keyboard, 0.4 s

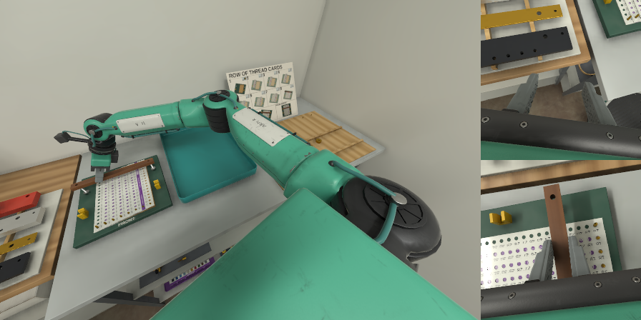R -511 465 359, -45 85 -26, -50 0 87, 21. L -594 413 -34, -5 79 61, 100 0 8, 60. Base. Head -39 46. Camera 1344, 0 72 69, 100 0 0

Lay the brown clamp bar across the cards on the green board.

R> a2 s1 x9 L> d1
